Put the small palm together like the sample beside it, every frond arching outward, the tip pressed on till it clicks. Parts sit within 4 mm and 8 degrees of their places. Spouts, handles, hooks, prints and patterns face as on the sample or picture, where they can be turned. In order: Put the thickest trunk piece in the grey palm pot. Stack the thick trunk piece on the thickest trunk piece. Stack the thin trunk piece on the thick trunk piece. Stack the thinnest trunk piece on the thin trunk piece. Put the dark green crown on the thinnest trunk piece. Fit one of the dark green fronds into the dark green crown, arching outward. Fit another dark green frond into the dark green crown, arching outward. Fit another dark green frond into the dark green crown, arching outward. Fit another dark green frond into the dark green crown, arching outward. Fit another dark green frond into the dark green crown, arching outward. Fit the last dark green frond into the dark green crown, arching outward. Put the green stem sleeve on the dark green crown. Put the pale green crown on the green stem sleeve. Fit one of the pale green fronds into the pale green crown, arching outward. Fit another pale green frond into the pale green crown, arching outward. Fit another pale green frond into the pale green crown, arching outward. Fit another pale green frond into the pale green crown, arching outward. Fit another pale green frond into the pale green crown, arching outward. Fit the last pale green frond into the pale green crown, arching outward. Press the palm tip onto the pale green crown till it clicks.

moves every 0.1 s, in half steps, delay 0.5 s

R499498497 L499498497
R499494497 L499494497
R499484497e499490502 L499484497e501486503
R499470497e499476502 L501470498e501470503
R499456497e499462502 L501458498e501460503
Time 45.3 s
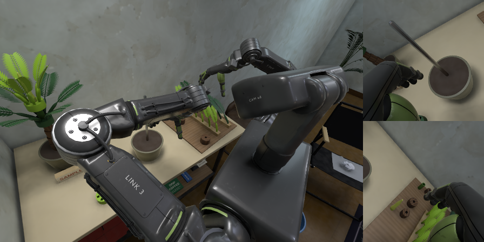C541 R543598419500600500419499558096t515488623i521606624m504606625r487607622l472604602e631581418 L499618371500600500581500442096t515512623i521394624m504394625r487393622l472396602e460564306

R499448497e501452498 L499450497e502454501
R499442497e502446496 L499444497e503450499
R499450497e501454498 L499450497e502454501
R499454497e499460502 L499454497e501456503
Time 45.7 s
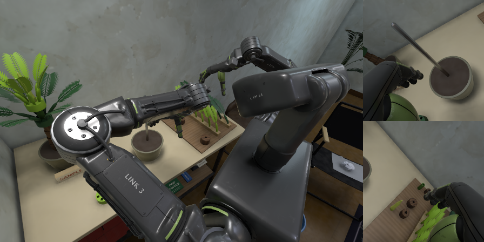C541 R543595419500600500419499558096t515488623i521606624m504606625r487607622l472604602e631580418 L499616371500600500581500442096t515512623i521394624m504394625r487393622l472396602e460563306

R499456497e498464504 L501458498e501458503
R499456497e499462502 L501456498e501458503
R499456497e499460502 L501456498e501458503
R499454497e499460502 L499456497e502456501
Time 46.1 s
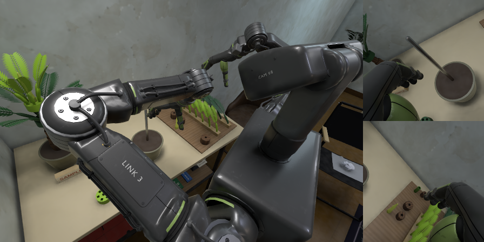C541 R543584419500600500419499558096t515488623i521606624m504606625r487607622l472604602e632569417 L499605371500600500581500442096t515512623i521394624m504394625r487393622l472396602e461553305

R499456497e499464502 L499458497e502458501
R499460497e498468504 L499462497e501462503
R500466496e497476507 L502468496e500464504
R500478496e496488509 L502478496e500472504
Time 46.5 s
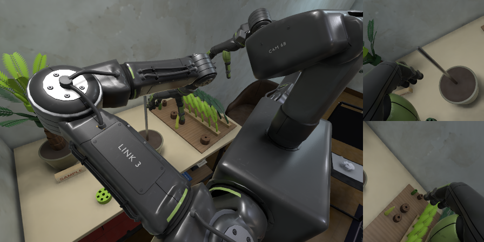C541 R543575419500600500419500558096t515488623i521606624m504606625r487607622l472604602e632559417 L499595371500600500581500442096t515512623i521394624m504394625r487393622l472396602e461543306

Re497498505
hold
hold
R502494496
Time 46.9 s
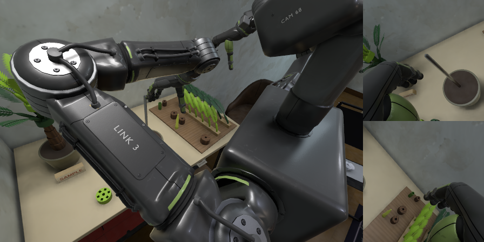C541 R543566419500600500419499558096t515488623i521606624m504606625r487607622l472604602e632550417 L498587371500600500581500442096t515512623i521394624m504394625r487393622l472396602e461534305

hold
B500498500
B503490498
B507477496
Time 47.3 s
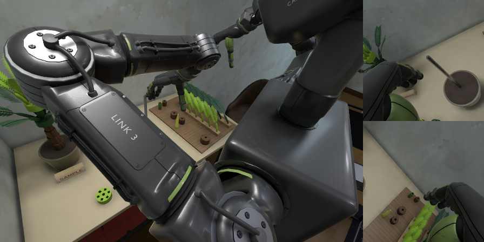C541 R543565419500600500419500558096t515488623i521606624m504606625r487607622l472604602e631548418 L499585371500600500581500442096t515512623i521394624m504394625r487393622l472396602e460530306

B510466493
B512460492
B512460493
B509466494
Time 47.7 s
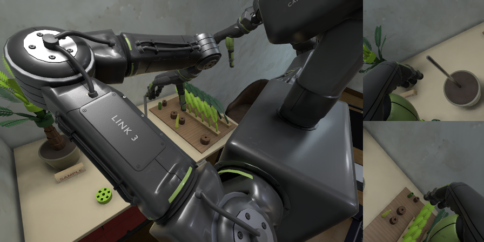C541 R543564419500600501419499558096t515488623i521606624m504606625r487607622l472604602e631548419 L499585371500600500581500442096t515512623i521394624m504394625r487393622l472396602e461530306

B506479496
B502493498
hold
hold
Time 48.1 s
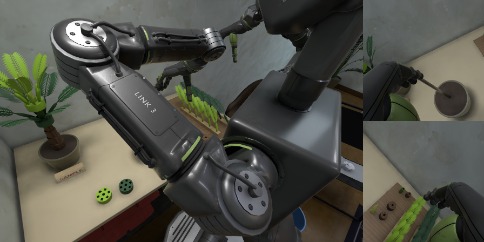C541 R551565435500600500420499560096t515488623i521606624m504606625r487607622l472604602e638549430 L506585388500600500580500440096t515512623i521394624m504394625r487393622l472396602e465530321

hold
hold
hold
hold
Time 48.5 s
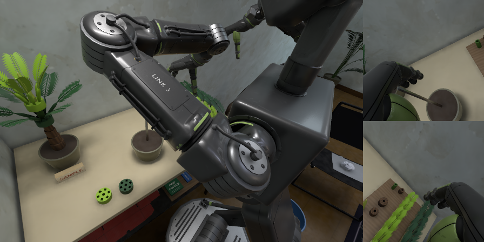C541 R555565443500600500421500561096t515488623i521606624m504606625r487607622l472604602e643546439 L509585396500600500580500439096t515512623i521394624m504394625r487393622l472396602e468530331

hold
hold
hold
L489502486
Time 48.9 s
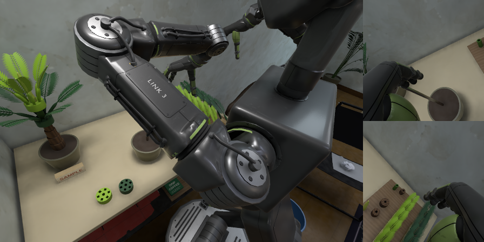C541 R554564442500600500420500561096t515488623i521606624m504606625r487607622l472604602e643549439 L509585395500600500580500439096t515512623i521394624m504394625r487393622l472396602e469530332

L476506474503500499500
L457508458506500496500
L439508445509500493500
L419508436513500490500
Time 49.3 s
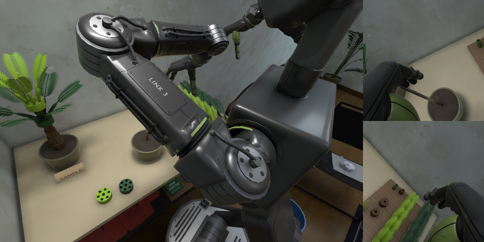C541 R555564442500600501420499561096t515488623i521606624m504606625r487607622l472604602e643548439 L509585395500600500580500439096t515512623i521394624m504394625r487393622l472396602e469530331

L407508433516500487500
L403510432516500487500e459552347
L403510432516500487500e480554341
L407508429516500487500e501554341
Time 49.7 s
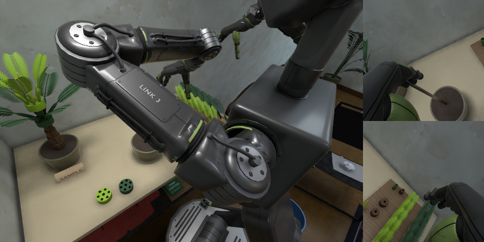C541 R555565443499600500420499561096t515488623i521606624m504606625r487607622l472604602e643548439 L502587389502600503580500439096t515512623i521394624m504394625r487393622l472396602e463532325

L408508425516498489500
L411512418515498491500
L416514413512500492500
L423514410507500494500
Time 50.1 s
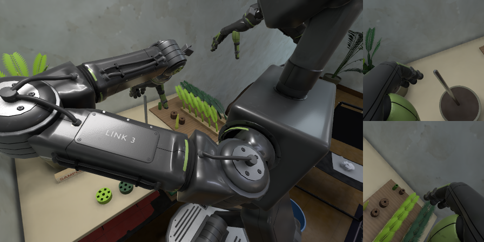C541 R554564442500600500420499561096t515488623i521606624m504606625r487607622l472604602e643548439 L484589377510599513579500439096t515512623i521394624m504394625r487393622l472396602e451543295

L427514407
L435516409
L439520404
L446524403
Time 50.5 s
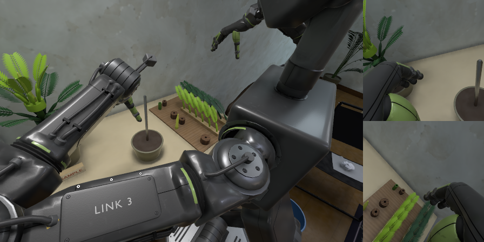C541 R554564442500600500420499561096t515488623i521606624m504606625r487607622l472604602e643549439 L462592360519595526580500440096t515512623i521394624m504394625r487393622l472396602e455555261

L453524403
L463524414
L476524429502500501500
L485518450e534508478
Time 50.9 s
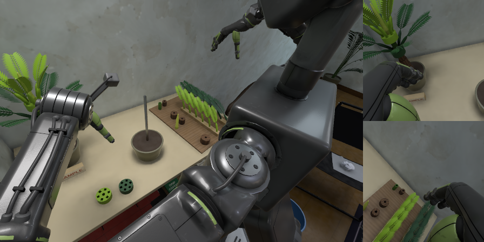C541 R555564442500600500420499561096t515488623i521606624m504606625r487607622l472604602e643549439 L447595340521594527580500440096t515512623i521394624m504394625r487393622l472396602e468562238

L490512467e518508488
Re503498499 L497504486e509506495
L499500497
hold
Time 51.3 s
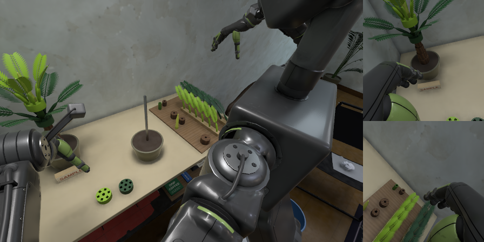C541 R555564442500600500420499561096t515488623i521606624m504606625r487607622l472604602e643548439 L437601320521594527580500440096t515512623i521394624m504394625r487393622l472396602e482564226

hold
hold
hold
L503496499
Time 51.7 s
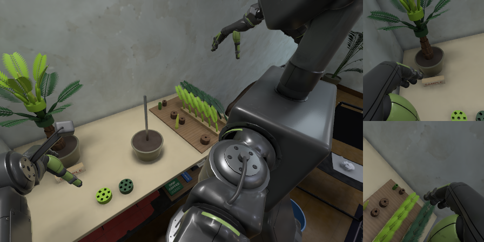C541 R555564442500600501421499561096t515488623i521606624m504606625r487607622l472604602e643548438 L435604313521594528580500440096t515512623i521394624m504394625r487393622l472396602e487565222

L502496501
hold
hold
hold
Rm500499500
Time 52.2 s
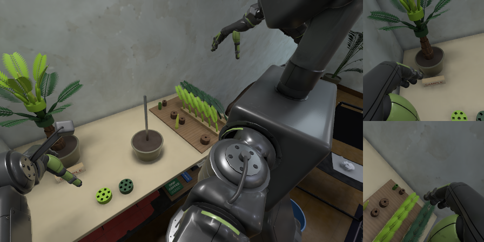C541 R555564442500600501420499561096t515488623i521606624m504606625r487607622l472604602e643548438 L435604314521594528580500440096t515512623i521394624m504394625r487393622l472396602e487565222

Ri498500500m500485500r500492501l500499501
Ri496500500m500453485r500462496l502480507
Ri495500500m501444465r502437471l505448499
Rm502456453r502445450l507437472
Ri498500500m502481463r502471450l505456452
Rr501494474l502485459
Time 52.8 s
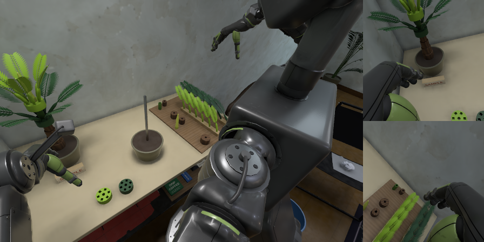C541 R555564442500600501421499561096t515488623i521606624m504606625r487607622l472604602e643548438 L435603314521594528580500440096t515512623i521394624m504394625r487393622l472396602e487565222

Rm501499493l500500480
Rr501500498
R500500500l501500498
R495500496495500502500r500500498
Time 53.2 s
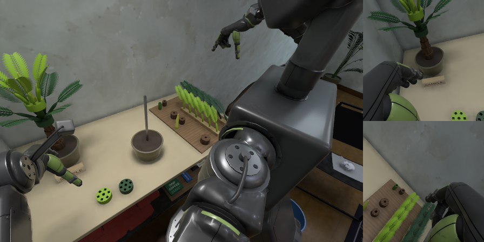C541 R555564442500600501421499561072t515488623i516604624m505546586r489541585l478544591e643548438 L435603314521594528580500440096t515512623i521394624m504394625r487393622l472396602e487565222

R490504489489500506500r500500498
R483506479483500510500
R476506470472500514500
R470506463464502517500e490526513
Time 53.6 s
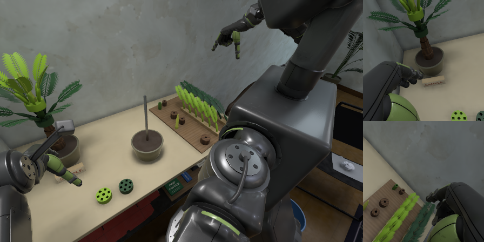C541 R555564442500600501421499561072t515488623i516605624m506544574r490540569l478539561e643548438 L435603314521594528580500440096t515512623i521394624m504394625r487393622l472396602e487565222

R465504454454504519500e488536517
R460498446445504522500e487538516
R461490439436506522500e487540514
R462480438428508521500
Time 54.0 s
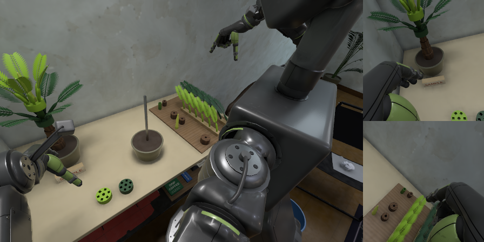C541 R551565438494599490420501561072t515488623i516605624m506544574r490540567l479539560e642549439 L435603314521594528580500440096t515512623i521394624m504394625r487393622l472396602e487565222

R464466438417510521500
R467452446405512518500e485562509
R470440459393514515500e489564504
R477430477385514509500e489570500
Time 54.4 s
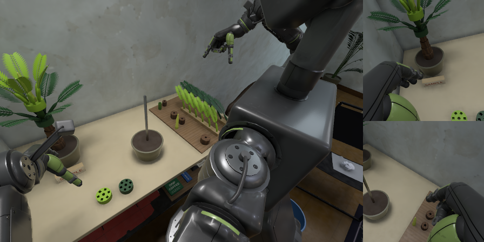C541 R543565426479587455421512560072t515488623i516605624m506544574r490540567l479539560e640556442 L435603314521594528580500440096t515512623i521394624m504394625r487393622l472396602e487565222

R485420500376512505500e489576495
R490418528367512499500e492578488
R496426559358508495500e496580479
R501440592350502494500e499580471
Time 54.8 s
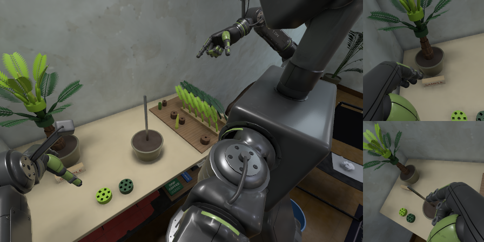C541 R535557412465546418422534552072t515488623i516605624m506544574r490540567l479539560e637566445 L435603314521594528580500440096t515512623i521394624m504394625r487393622l472396602e487565222

R508468621345498491500
R514500643342492492500
R522530656339488495500
R531542649344484502500
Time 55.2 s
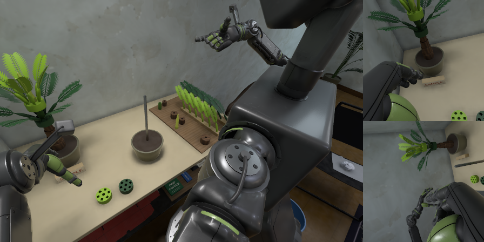C541 R530535414455452425424565504072t515488623i516605624m506544574r490540567l479539560e635582444 L435603314521594528580500440096t515512623i521394624m504394625r487393622l472396602e487565222

R538532628358482510500
R542514605371480516500
R542508584378476521500
R539512565380474526500
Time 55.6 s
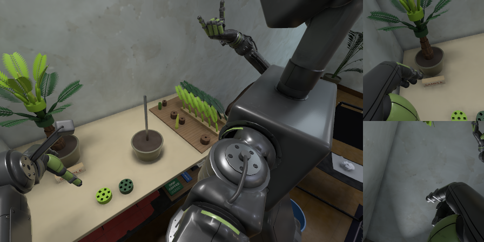C541 R532529445451414514428530437072t515488623i516605624m506544574r490540567l479539560e636599436 L435603314521594528580500440096t515512623i521394624m504394625r487393622l472396602e487565222

R538520549382474530500e504502495
R533526534386476531500e507500494
R530528517388476532500e506498496
R526536505388478532500e507498494
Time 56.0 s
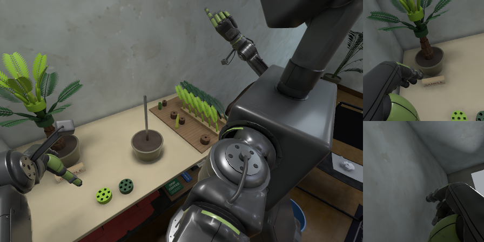C541 R541537475449463578441450437072t515488623i516605624m506544574r490540567l479539560e639606428 L435603314521594528580500440096t515512623i521394624m504394625r487393622l472396602e487565222

R524560500392482523500e513502486
R526594500409488504500
R533630499427492483500
R541644487438490471500
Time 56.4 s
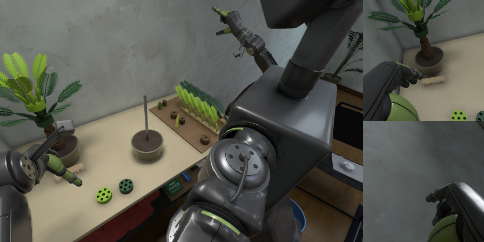C541 R548545485434521572466406496072t515488623i516605624m506544574r490540567l479539560e641606427 L435603314521594528580500440096t515512623i521394624m504394625r487393622l472396602e487565222

R545634472445486472500
R548616460451482477500e533498453
R549596452457482479500e533492455
R549578447460482482500e531488459
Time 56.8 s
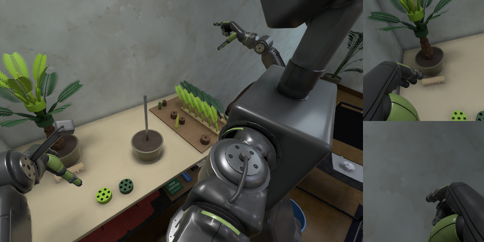C541 R553564484424555534473425560072t515488623i516605624m506544574r490540567l479539560e644606423 L435603314521594528580500440096t515512623i521394624m504394625r487393622l472396602e487565222

R547560446464482489500e527486462
R545546447469482491500e526486465
R541534450474482495500e522484470
R536524457477484497500e517486475
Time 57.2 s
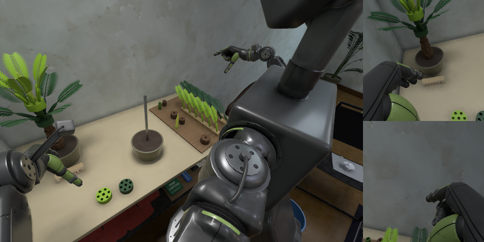C541 R563590477433574504456457579072t515488623i516605624m506544574r490540567l479539560e651607413 L435603314521594528580500440096t515512623i521394624m504394625r487393622l472396602e487565222

R530516461479488498500e516484479
R525510467483490499500e512486481
R522506475487490499500e511490485
R517504481491492500500e507492490
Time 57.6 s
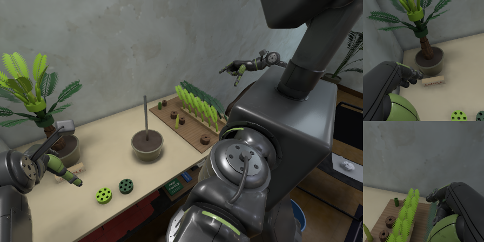C541 R575606462443577471441486579072t515488623i516605624m506544574r490540567l479539560e657605403 L435603314521594528580500440096t515512623i521394624m504394625r487393622l472396602e487565222

R509502489
R504500495498498499500
hold
hold
